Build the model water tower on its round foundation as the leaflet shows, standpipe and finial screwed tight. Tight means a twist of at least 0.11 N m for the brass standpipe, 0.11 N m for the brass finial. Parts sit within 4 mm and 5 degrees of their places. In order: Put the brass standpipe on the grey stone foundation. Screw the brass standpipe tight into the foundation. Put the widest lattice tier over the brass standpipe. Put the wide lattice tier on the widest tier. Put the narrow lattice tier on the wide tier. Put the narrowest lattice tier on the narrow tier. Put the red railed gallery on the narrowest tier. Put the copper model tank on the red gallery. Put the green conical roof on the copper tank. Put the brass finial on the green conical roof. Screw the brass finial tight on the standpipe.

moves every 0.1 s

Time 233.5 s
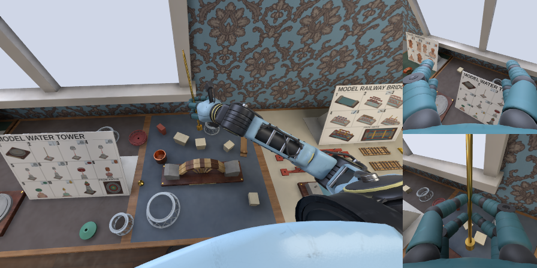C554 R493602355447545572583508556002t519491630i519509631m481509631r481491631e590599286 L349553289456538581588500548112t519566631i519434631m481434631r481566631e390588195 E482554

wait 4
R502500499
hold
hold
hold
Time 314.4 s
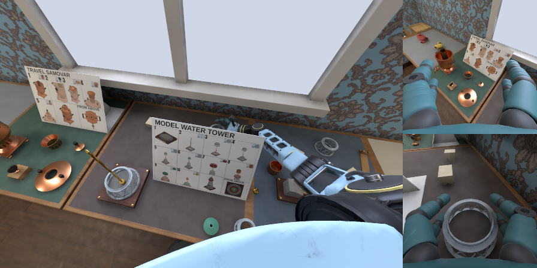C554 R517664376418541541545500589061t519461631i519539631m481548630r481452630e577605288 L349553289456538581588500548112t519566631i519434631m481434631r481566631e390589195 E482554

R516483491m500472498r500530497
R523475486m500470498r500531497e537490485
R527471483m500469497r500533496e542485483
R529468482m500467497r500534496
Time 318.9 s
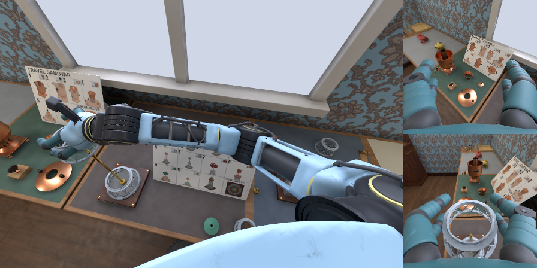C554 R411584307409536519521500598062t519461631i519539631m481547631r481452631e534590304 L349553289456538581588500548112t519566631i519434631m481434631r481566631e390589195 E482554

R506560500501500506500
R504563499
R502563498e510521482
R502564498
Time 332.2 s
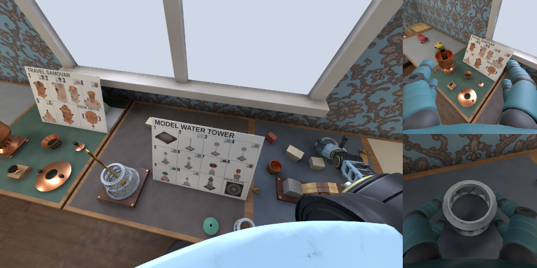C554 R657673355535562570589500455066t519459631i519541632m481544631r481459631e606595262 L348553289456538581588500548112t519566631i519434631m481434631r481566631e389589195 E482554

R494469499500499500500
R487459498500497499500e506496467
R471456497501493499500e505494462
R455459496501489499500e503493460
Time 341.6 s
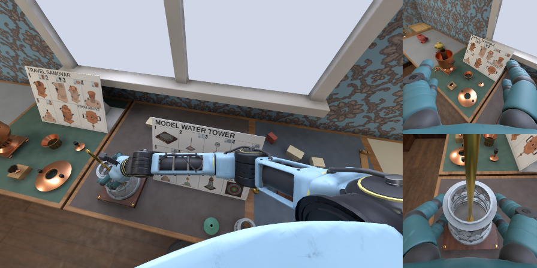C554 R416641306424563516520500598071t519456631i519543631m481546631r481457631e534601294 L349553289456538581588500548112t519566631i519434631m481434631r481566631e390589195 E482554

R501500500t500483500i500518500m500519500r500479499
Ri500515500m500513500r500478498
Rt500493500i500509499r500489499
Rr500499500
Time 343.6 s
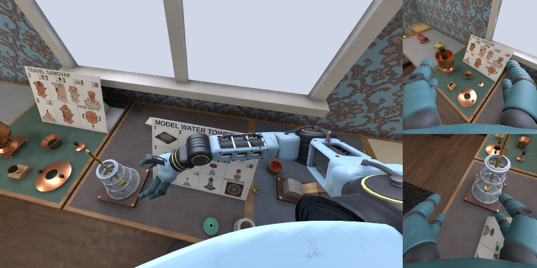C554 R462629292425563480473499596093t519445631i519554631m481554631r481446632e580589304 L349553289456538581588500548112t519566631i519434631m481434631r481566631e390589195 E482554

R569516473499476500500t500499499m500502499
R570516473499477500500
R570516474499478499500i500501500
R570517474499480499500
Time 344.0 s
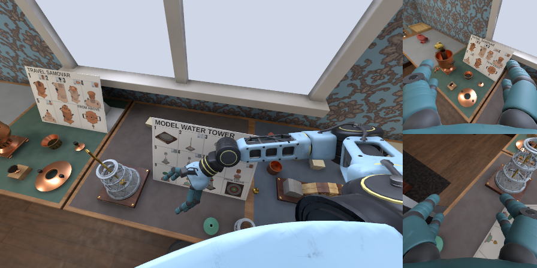C554 R482634284432563464453499588095t519445631i519555631m481555631r481445631e593583300 L348553289456538581588500548112t519566631i519434631m481434631r481566631e390589195 E482554

R570518475499481499500
R570520475499483500500
R570522477500485500500
R570524478500486500500
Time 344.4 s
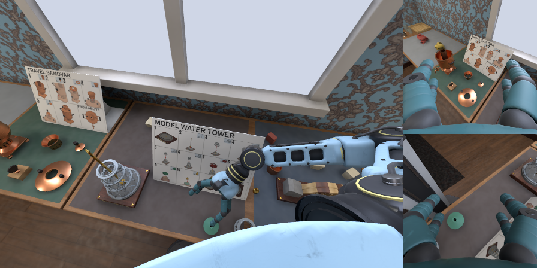C554 R506640276439563452437499578095t519445631i519556631m481555631r481445631e606575291 L348553289456538581588500548112t519566631i519434631m481434631r481566631e390589195 E482554

R570526480500488499500
R570528481499489499500
R569530483499491499500
R567531484500492499500
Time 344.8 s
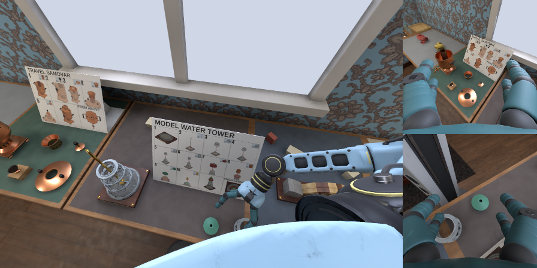C554 R529650271445563445429499570095t519445631i519556631m481555631r481445631e614567284 L348553289456538581588500548112t519566631i519434631m481434631r481566631e390589195 E482554

R559529487500494499500
R548523489500496499500
R530515493
R515507496
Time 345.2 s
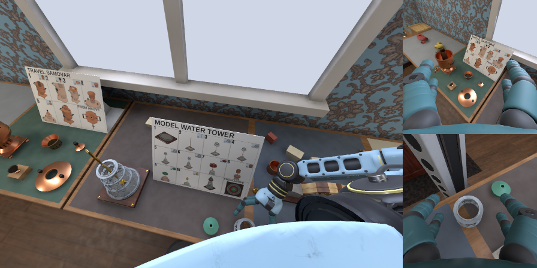C554 R544657267448564443426499567095t519445631i519556631m481555631r481445631e616563280 L348553289456538581588500548112t519566631i519434631m481434631r481566631e389589195 E482554

hold
hold
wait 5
R500501499
hold
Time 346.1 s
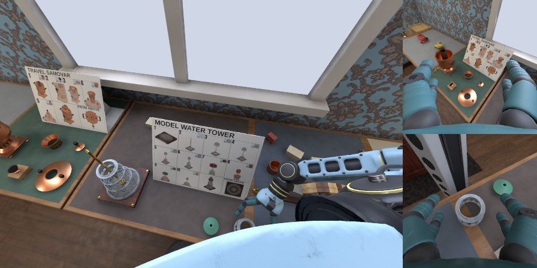C554 R544658267449564443426500567095t519445631i519556631m481555631r481445631e617563280 L348553289456538581588500548112t519566631i519434631m481434631r481566631e390589195 E482554

hold
R500500500
hold
hold
R500507499
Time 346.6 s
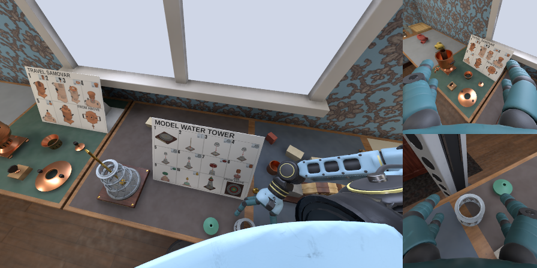C554 R544658268449564443426500567095t519445631i519556631m481555631r481445631e616563280 L348553289456538581588500548112t519566631i519434631m481434631r481566631e390589195 E482554

R499515498
R498522497
R497525496
R497526495
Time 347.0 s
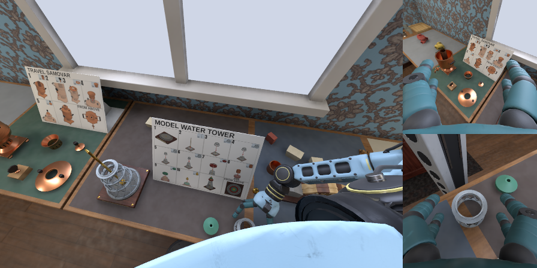C554 R543665267448564443426500567095t519445631i519556631m481555631r481445631e615568281 L348553289456538581588500548112t519566631i519434631m481434631r481566631e390589195 E482554

R497525495t500506500i500494500m500495500r500504499
R497521495
R498517496t500506500m500495500r500504500e493511505
Rt500502500i500498500m500498500
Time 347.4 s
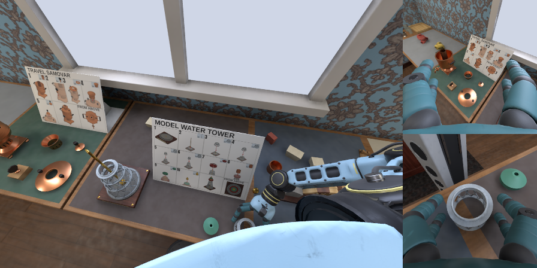C554 R542673265448564443425500567084t519451631i519551631m481551631r481449631e611575283 L348553289456538581588500548112t519566631i519434631m481434631r481566631e390589195 E482554

R500505499t500506501i500492501m500492501r500508501
Rt500501500i500497500m500497500r500503500
Rt500504501i500494501m500494501r500505501
Rt500504500i500496500m500497500r500503500
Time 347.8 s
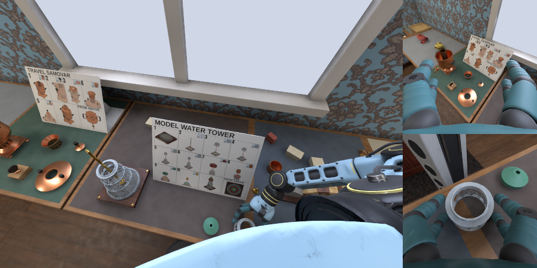C554 R542673265449564443426500567076t519454631i519546631m481546632r481453632e611575283 L348553289456538581588500548112t519566631i519434631m481434631r481566631e390589195 E482554

Rt500512500i500488500m500489500r500511500
hold
Rt500509500i500490500m500489500r500511500
Rt500499500i500500499m500496500r500504500
Rt500501500i500499500m500499500r500501500
Rt500505499i500493499m500494499r500506499
Rt500509499i500487499m500488498r500512498
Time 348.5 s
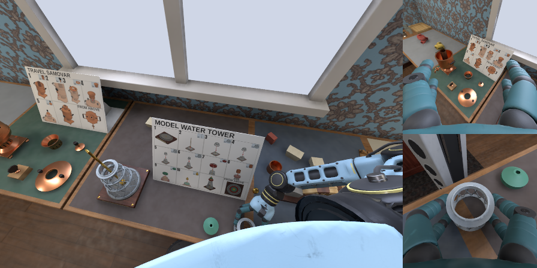C554 R542673265449564443426500567057t519464631i519537631m481536631r481462631e611575283 L348553289456538581588500548112t519566631i519434631m481434631r481566631e390589195 E482554

Rt500510499i500485498m500485498r500515498
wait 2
R500491499
R499482500
R496469501
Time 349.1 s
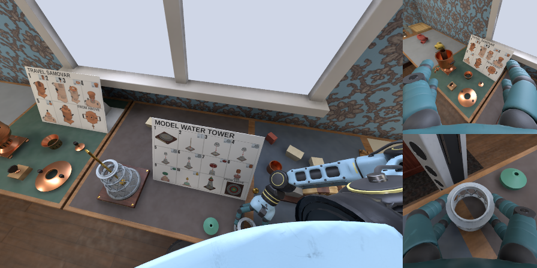C554 R542671265449564443426500567056t519465631i519537631m481536631r481462631e612573283 L348553289456538581588500548112t519566631i519434631m481434631r481566631e390589195 E482554

R490460503500501500500
R475457507500502501500
R459459511500504501500
R448461514500505501500
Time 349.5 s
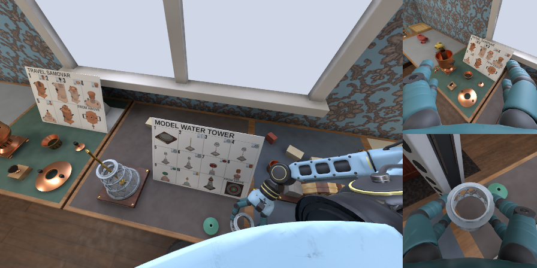C554 R535657268448564444427500568056t519465631i519537631m481536631r481462631e614567283 L348553289456538581588500548112t519566631i519434631m481434631r481566631e389589195 E482554

R443463516500506501500
R442465516500507501500
R441466516500508501500
R441466517500509501500
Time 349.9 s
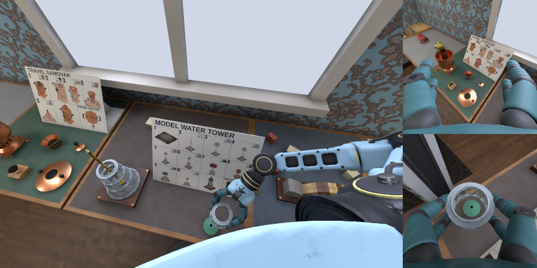C554 R515645273444564448432500574056t519465631i519537631m481536631r481462631e610571287 L348553289456538581588500548112t519566631i519434631m481434631r481566631e390589195 E482554

R441465517500510501500
R442464517500510501500e473514526
R442464516500511501500
R443463517500512501500
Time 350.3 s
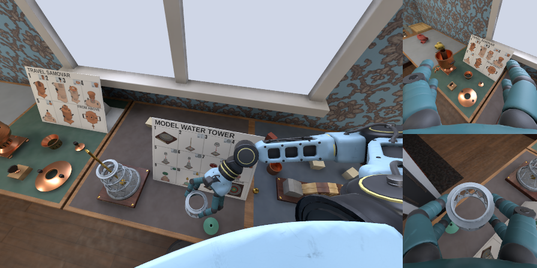C554 R495634279438564455441500581056t519465631i519537631m481536631r481462631e602576296 L348553289456538581588500548112t519566631i519434631m481434631r481566631e390589195 E482554

R445461517500513501500
R447459518500514501500
R449457518500515501500
R448457519500515501500
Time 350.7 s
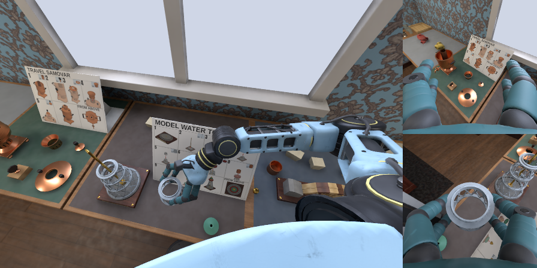C554 R476620285432564465454500589056t519465631i519537631m481536631r481462631e590579304 L349553289456538581588500548112t519566631i519434631m481434631r481566631e390589195 E482554

R447458520500516501500
R446461521500517501500
R445463520500518501500
R444464520501519501500e444495518
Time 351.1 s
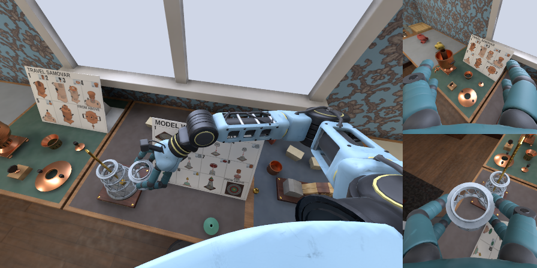C554 R457607292427564477471500596056t519465631i519537631m481536631r481462631e574580312 L349553289456538581588500548112t519566631i519434631m481434631r481566631e390589195 E482554

R443465520501520501500
R443465520501520501500
R443466520500521501500
R443467520500522501500
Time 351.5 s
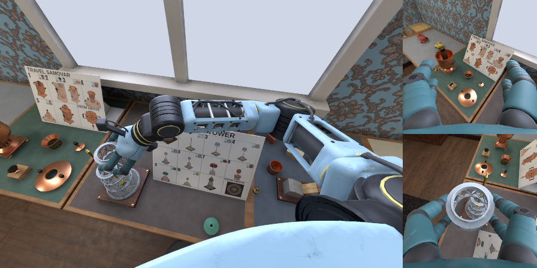C554 R437596299424564494493500600056t519465631i519537631m481536631r481462631e553577316 L349553289456538581588500548112t519566631i519434631m481434631r481566631e390589195 E482554

R444468518501522501500
R451472516501520501500
R461477512501516501500e455483493
R477486508501510501500
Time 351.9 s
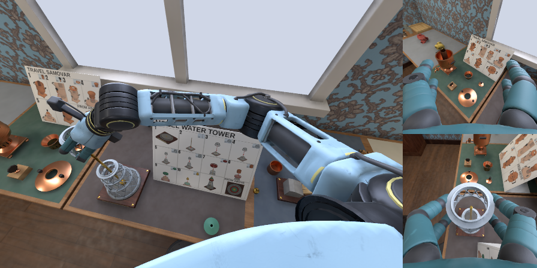C554 R420586305424564512515500599056t519465631i519537631m481536631r481462631e534572314 L349553289456538581588500548112t519566631i519434631m481434631r481566631e390589195 E482554

R490493504
hold
hold
hold
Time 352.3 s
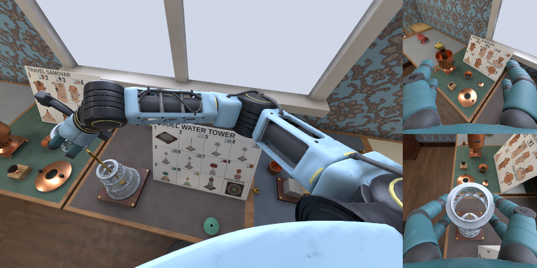C554 R417584307424564515520500598056t519465631i519537631m481536631r481462631e531570313 L349553289456538581588500548112t519566631i519434631m481434631r481566631e390589195 E482554

hold
R501510499
R501522498500500499500
R500538498
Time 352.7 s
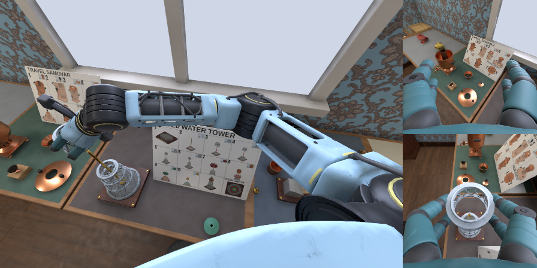C554 R417589306425564515520500598056t519465631i519537631m481536631r481462631e531573313 L349553289456538581588500548112t519566631i519434631m481434631r481566631e390589195 E482554

R500549498500501498500
R500557498e503522491
R501559498500500499500e504522491
R502559499e504523490
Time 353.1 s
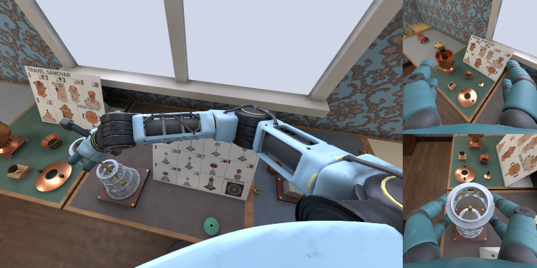C554 R416606306426565516520499598056t519465631i519537631m481536631r481462631e532579310 L349553289456538581588500548112t519566631i519434631m481434631r481566631e390589195 E482554

R502558499e503523488
R502551499e502520488
R502540499e500515490
R502525499
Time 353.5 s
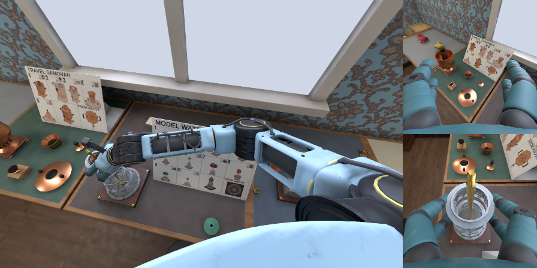C554 R416624306426565515520499598056t519465631i519537631m481536631r481462631e533587306 L349553289456538581588500548112t519566631i519434631m481434631r481566631e390589195 E482554

hold
hold
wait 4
R502498499
hold
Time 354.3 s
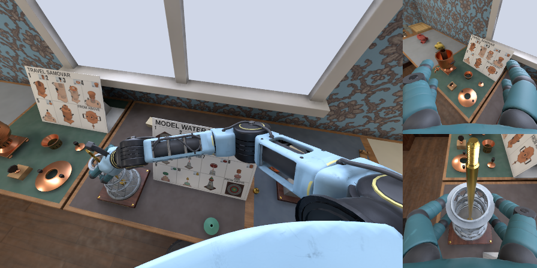C554 R416627306426565516520499598056t519465631i519537631m481536631r481462631e533588306 L349553289456538581588500548112t519566631i519434631m481434631r481566631e390589195 E482554

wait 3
R502500499
R502502499
R502503499
R502504499
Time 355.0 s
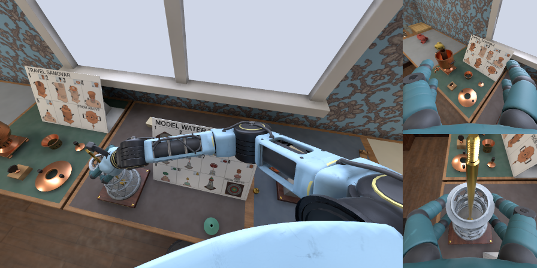C554 R416627306426565515520499598056t519465631i519537631m481536631r481462631e533588306 L349553289456538581588500548112t519566631i519434631m481434631r481566631e390589195 E482554

R502504499
R502503499
hold
hold
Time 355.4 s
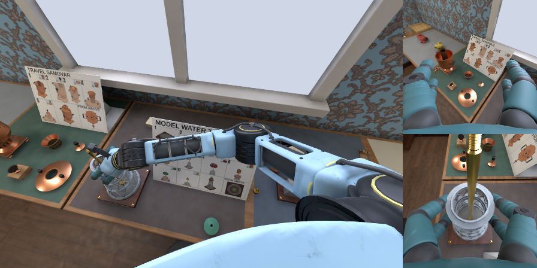C554 R416629306426565515520499598056t519465631i519537631m481536631r481462631e533589305 L349553289456538581588500548112t519566631i519434631m481434631r481566631e390589195 E482554

R501500500
hold
hold
hold
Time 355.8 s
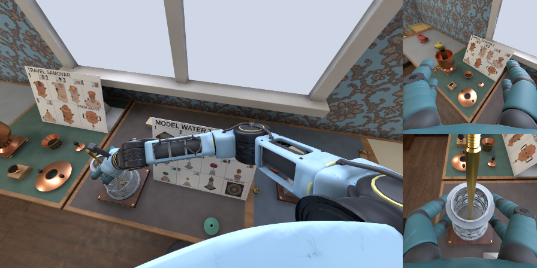C554 R416629306426565515520499598057t519464631i519537631m481536631r481462631e533589305 L349553289456538581588500548112t519566631i519434631m481434631r481566631e390589195 E482554

Rt500504499i500493499m500493499r500507499
Rt500501500i500499500m500501500r500501500
R502499499500500500500t500498500i500502500m500502500r500498500
Rt500496500i500504500m500504500r500496500
Rt500489500i500510500m500510500r500489500
Rt500478499i500521499m500520499r500481499
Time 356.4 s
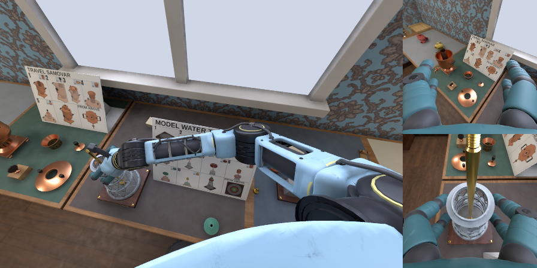C554 R416629306426565515520499598070t519457631i519543631m481542631r481456631e533589305 L349553289456538581588500548112t519566631i519434631m481434631r481566631e390589195 E482554

Rt500483500i500516500m500516500r500486500
Rt500490500i500510500
Rt500499500i500502500
Rm500501500
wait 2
